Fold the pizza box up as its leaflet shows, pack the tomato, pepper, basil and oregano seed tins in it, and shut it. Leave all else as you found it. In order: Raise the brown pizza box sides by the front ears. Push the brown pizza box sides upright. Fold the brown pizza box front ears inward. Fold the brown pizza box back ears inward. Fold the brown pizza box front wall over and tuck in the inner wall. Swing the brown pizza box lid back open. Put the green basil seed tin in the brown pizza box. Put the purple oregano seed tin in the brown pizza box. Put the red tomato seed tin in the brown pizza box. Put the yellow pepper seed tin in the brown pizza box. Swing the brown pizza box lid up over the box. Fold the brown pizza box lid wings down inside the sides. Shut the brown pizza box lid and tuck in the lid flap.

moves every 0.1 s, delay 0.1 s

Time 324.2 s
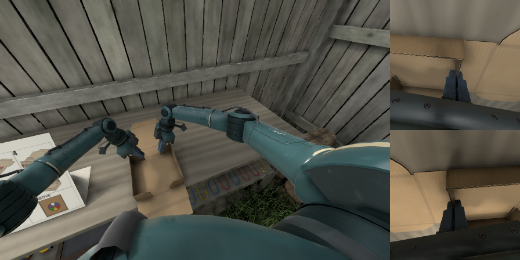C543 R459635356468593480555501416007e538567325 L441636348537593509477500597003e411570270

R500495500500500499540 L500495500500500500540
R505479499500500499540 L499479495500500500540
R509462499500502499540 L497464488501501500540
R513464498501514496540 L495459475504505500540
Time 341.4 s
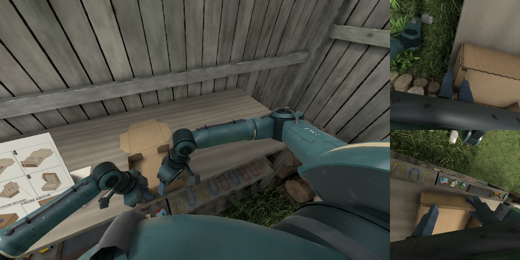C543 R478624306469594486448471419070e569567326 L460641305533593512461502592009e395586239

hold
R508490509497505501522 L500508498499500501490
R519479518494511502500 L500505499
R529474529491517503500e542481493 L499503499500499501500e499497501
R534476535489520503500e546480489 L499500499501499502500
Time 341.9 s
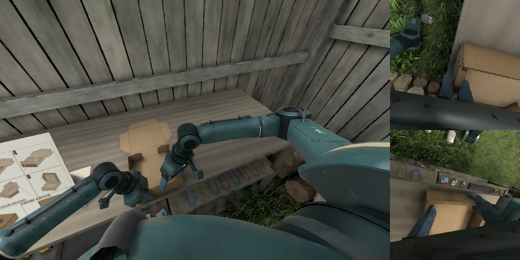C543 R482619310466593485443467425084e575564325 L460641304533594512460502592009e395586239

R539476544487523504500e547480484 L500499499505499504500
R540476548484525504500 L500498499510500506500
R534473550481527505500 L501498498516500508500
R525470549478528506500 L502497498520500509500
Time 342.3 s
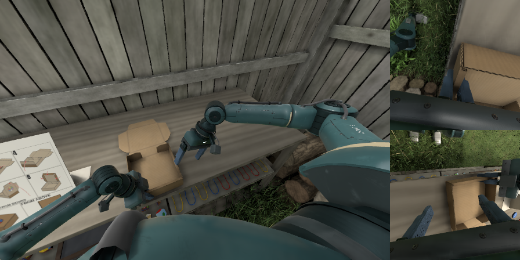C543 R497609327456588480425452454092e594556319 L460640304529594519459494591009e394586238

R512463546474528508500 L504496498524500511500
R502455547468529510500 L504496499527501512500
R494447547463529512500 L506497499528501513500
R491440547458528513500 L506497499529500513500
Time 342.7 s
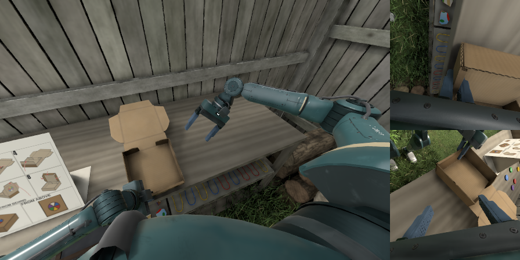C543 R503594347437572471423436508092e598554317 L462639303515586550463458583009e394590230

R491438541456524512500e475496516 L507497500529500513500
R491438534456520510500e475492516 L507498501528501513500
R488436523457516506500e477493513 L508499501526501512500
R485436514458512503500e477499510 L508500501524500510500
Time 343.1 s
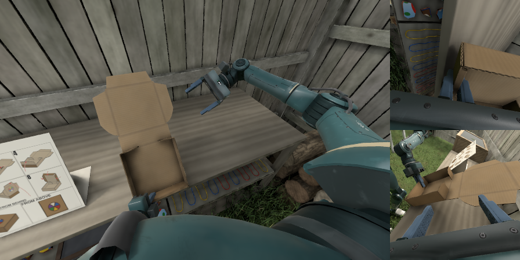C543 R500568365416539462447451569092e588552323 L465638303502560580474423559009e400598220

R482437507460509502500e476505509 L507499501519500508500
R479438503461507501500e475506508 L505500501514501507500
R478449499466505499500e477506507 L502499501508500504500
R478460497471503498500e481503505
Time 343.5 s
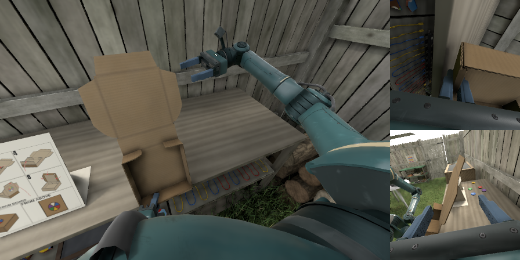C543 R493541369410513459459499591092e578553327 L467638303497536593485408535009e405602215

R479476494477502497500e487504503
R479485492481501497500e490505501
R478493490486501497500e491506501
R478495490490500497500
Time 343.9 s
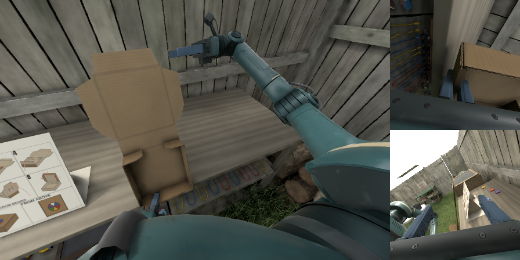C543 R485529367409502459462533587092e572554329 L468638303496534594486407533009e406603215

R487498494494500499500
R495499498
hold
hold
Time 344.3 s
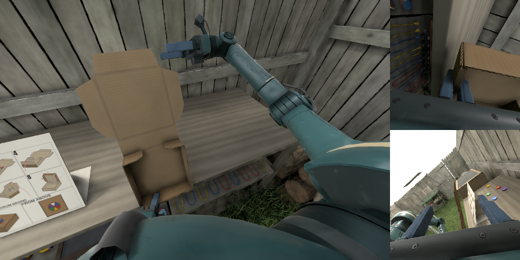C543 R479528364409500459463543583092e569555329 L468638303496534594486407533009e406603215

hold
hold
hold
R501500499
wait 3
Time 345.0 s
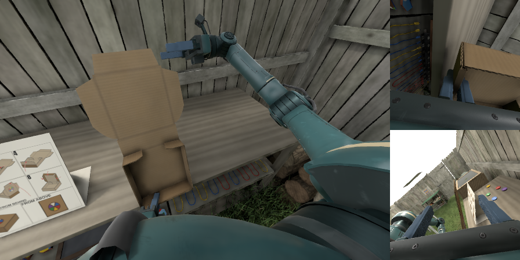C543 R479528364409500459463542583092e570555329 L468638303496534594486407533009e406603215

R493501497501500500460
R485501494501500500460
R479501492500499500460
R479501492500499500460
R480501493501499500460
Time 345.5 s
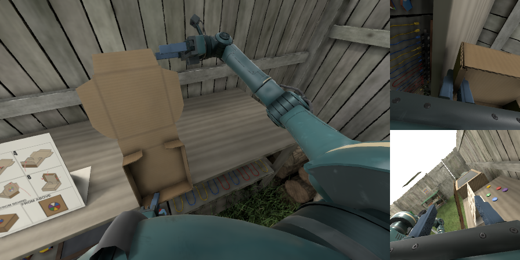C543 R474528362409500459463542583072e567556329 L468638303496534594486407533009e406603215

R483500494501499500460
R490500496500500500460 L500500500
R496500498500500500460
R500500500500500500464
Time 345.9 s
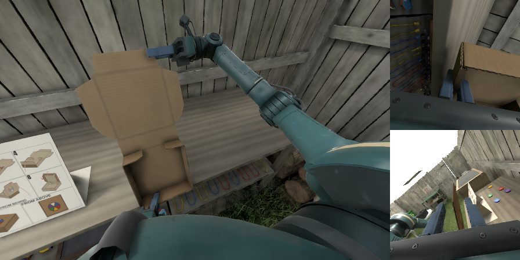C543 R467528359409500458462541583036e563556330 L468638303496534594486407533009e406603215

hold
hold
R501500499501501501500
R503498495506502503500 L501500500499500499500
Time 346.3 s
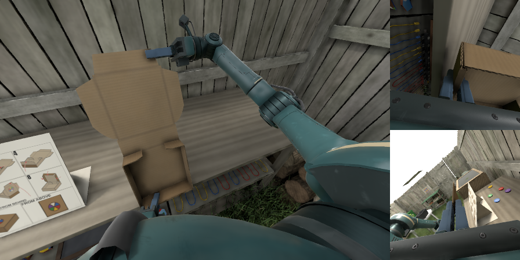C543 R467528359409500458462541583003e563556330 L468638303496534594486407533009e406603215

R506496491512502505500 L501499501497500499500
R507495489518502508500 L501499502495500498500
R508498488524502511500 L501499502492500497500
R508504489530501514500e513512494 L502499503487499495500
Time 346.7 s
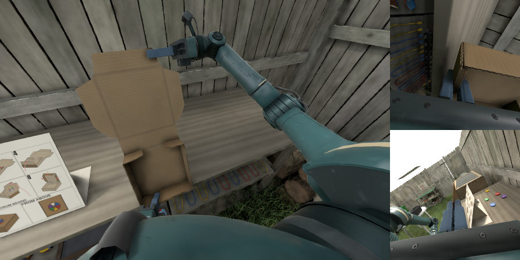C543 R469527356409500459461525588002e566558329 L468638303498538593484408537009e405602216

R509511490535500516500 L502500504484499493500
R510520491540501517500 L502500505481499492500
R510529490544501519500 L503501505478499490500
R511540489548500520500 L503501505476499490500
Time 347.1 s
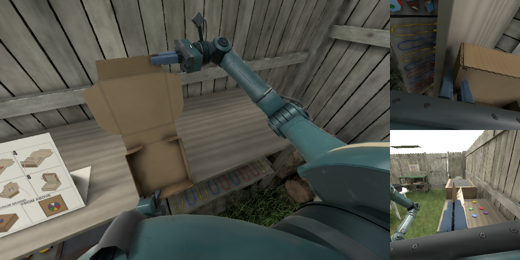C543 R473531351408500460461472588002e571565326 L469638305502557582476421556009e404600221

R511548488550500521500 L503502505475499490500
R512556487552500521500 L502503505475500489500
R512561487553500521500 L503503504475500489500
R511562487552500521500e506534471 L503503504477499490500e499489526
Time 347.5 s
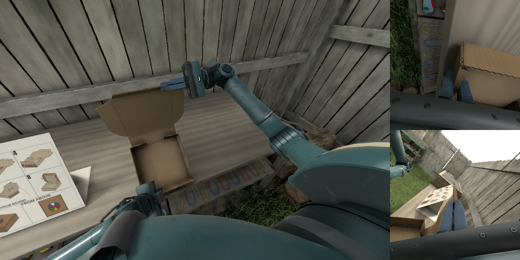C543 R478550347408499460481413546002e574580316 L470639307513581557466449579009e402597231

R510562488551499521500e503530471 L503503503479499491500
R509556490549499519500 L501503503482500493500
R507549491547499518500 L501502503486500493500
R506544493547499518500 L501502502488500495500
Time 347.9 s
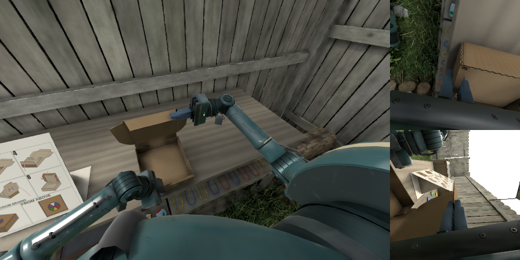C543 R482575342408498461511403478002e575594304 L471640309524592531461479590009e403593241

R505538496547499517500 L501502501491500496500
R504534498547499517500 L500502501492500497500
R503530499547499518500 L499502501493500498500
R502525500544499517500 L498502501495500498500
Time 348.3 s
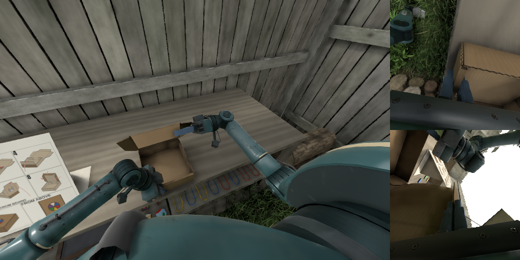C543 R484591340408498461533443425002e571601296 L472640310530594518461495592009e404592245

R502518501539499514500 L498502500497499499500
R501511501533500512500 L498502500498499500500
R501507502526500509500
R501503503516500505500
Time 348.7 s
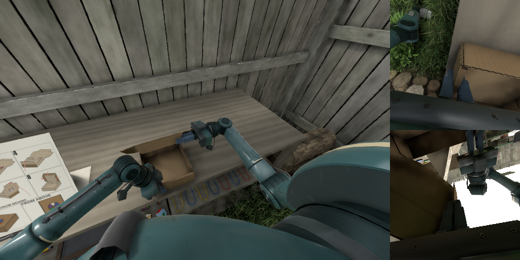C543 R484599340408498461539500408002e567604293 L472641310533594513461501592009e405591246

hold
R501498502504500500500 L499502497
hold
hold
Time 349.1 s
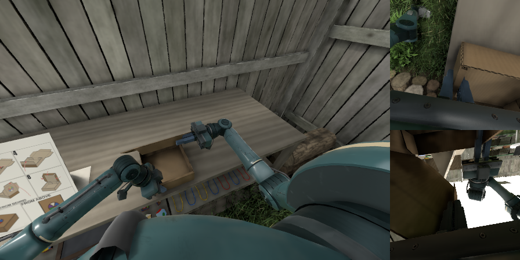C543 R484600340408498461539513409002e566604293 L472640311533594514461500592009e405591246

hold
R501498502504500500500
hold
hold
R501497502502500499500
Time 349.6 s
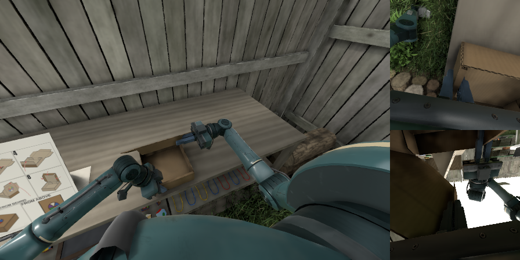C543 R484601340408499461539514409002e566604293 L472640311533593514461500592009e405591246

R500496504499500498500
R499495505494500496500
R498492508487500493500e504493511
R498489510480500489500
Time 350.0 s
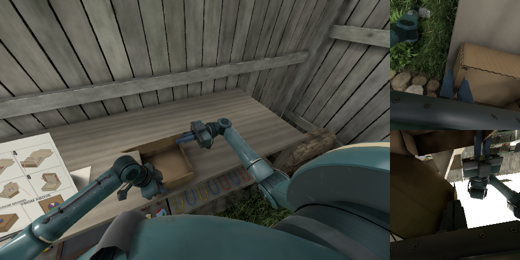C543 R483600341408499461539505408002e565604294 L472641310533594514461500592009e405591246

R497487513472500486500
R495485516465500483500
R493483521459500480500
R491481524454500478500
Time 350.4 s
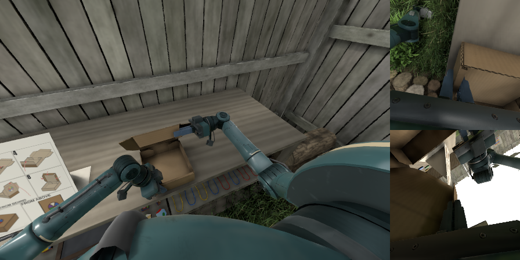C543 R481594346408499461536459416002e565600299 L472641310533594512461501592009e405591246

R489480529449500477500
R488480532448499476500
R489484530455499479500
R490488526464500483500
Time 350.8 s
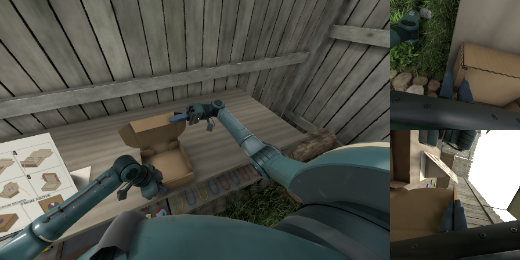C543 R476586358408499461515407467002e560592310 L472640310533594513461501592009e405591246

R491490523468500485500
R492491522471500487500
R495494514482500491500
R499497506493500496500
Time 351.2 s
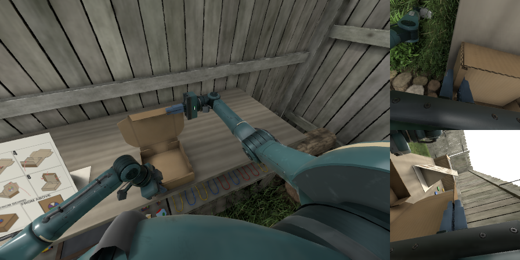C543 R472583367408499461497401510002e553582318 L472640310533594512462501592009e405591246

hold
hold
R501500501500499499540 L498501499499499501536
R502500501500499499540
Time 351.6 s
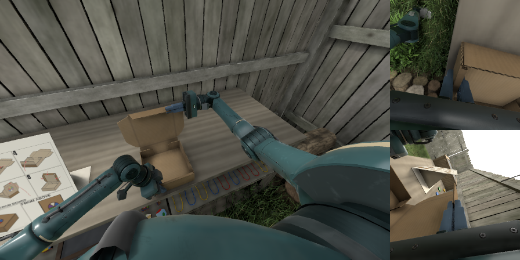C543 R472582368408499461495401513002e552581319 L472640310533594512462501592009e405591246

R502500500501499499540 L499500499
R504500501501500500538 L499496499
R516501509500500499500 L492480497
R532502518500500496500 L484463492500501501500
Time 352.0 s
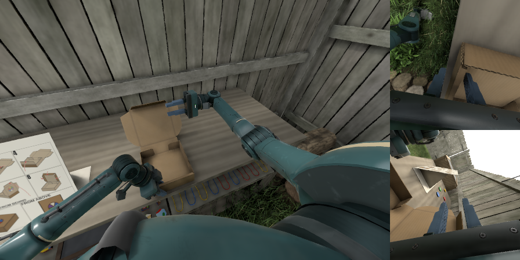C543 R474582368408500461495401512035e552580320 L471639310532594512461502592042e405591246

R544500525501501491500 L473453483500505505500
R547500528503501485500 L464452474500508508500
R536498527504502476500 L452455469500510512500
R521496524505502468500 L442460468500511514500
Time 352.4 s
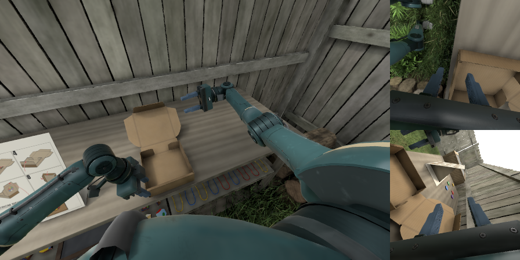C543 R491583379409516462479403510050e556571325 L459620302525596510468498595045e395583244

R511495518508503463500e506464512 L434462470500511513500
R506493511510503462500 L431462471499509512500
R503496498512502463500 L432463472498506510500
R501496488514501465500 L436464472497504508500
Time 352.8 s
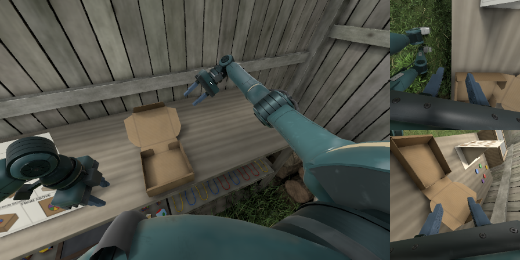C543 R496581385429564470433426501050e559556330 L432604290509599508482493598045e381569232

R505500476515500468500 L443466473496503505500
R509501468516499470500 L449465474497502504500
R516504459515496473500 L455466475496500503500
R521503452513494475500e527496495 L459467476496499502500
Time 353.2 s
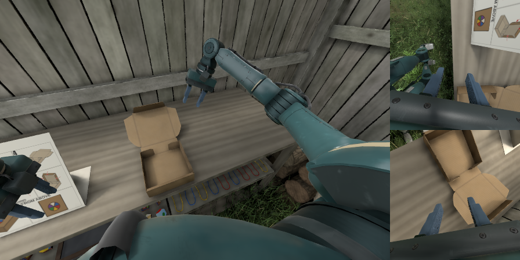C543 R498581374466593488407464489050e566554330 L409590279502600504486496599045e373555215

R525503450510493477500e526488496 L472477483496499501500
R525501453506493479500e521478498 L488490492498500501500
R518500468503494485500e513481499
R508500487e504491500
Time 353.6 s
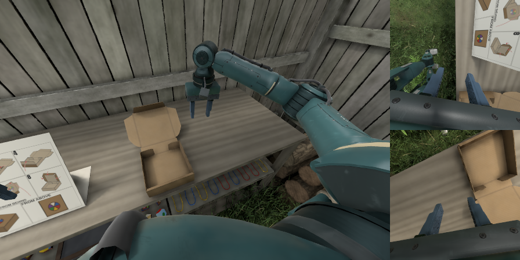C543 R508582355497600501403497477050e577550328 L399582273500600500485500599045e371549207

Re501498500 L500500501
R500500500
R500500500499500500500
B500501499
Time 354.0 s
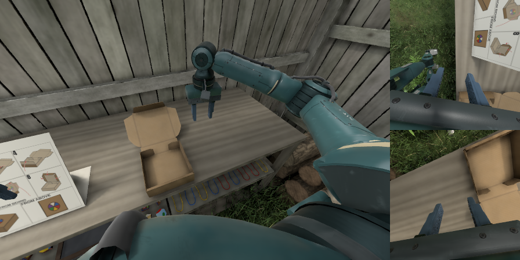C543 R509582353500600501403500476050e578547328 L399582273500600500485500599045e371549207

B499502498
B498504496
B496507494
B495509492
